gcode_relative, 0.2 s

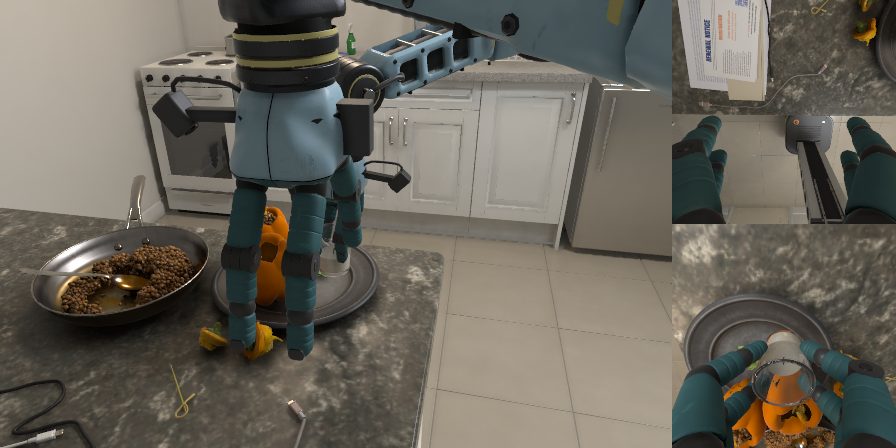R 608 -76 108, 13 1 -99, 0 100 1, 28, tips 19 -22 130, 19 22 130, -19 22 130, -19 -23 130. L 535 237 265, 0 0 -100, 0 -100 0, 112, tips 19 66 131, 19 -66 131, -19 -66 131, -19 66 131. Camera 427 519 457, 25 -85 -46, -96 -26 -4

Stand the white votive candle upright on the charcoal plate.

T1 G91 G1 X4.7 Y-19.4 Z-21.5 A0.0 B0.0 C0.0 S12.9
T2 G91 G1 X-0.1 Y-0.5 Z0.1
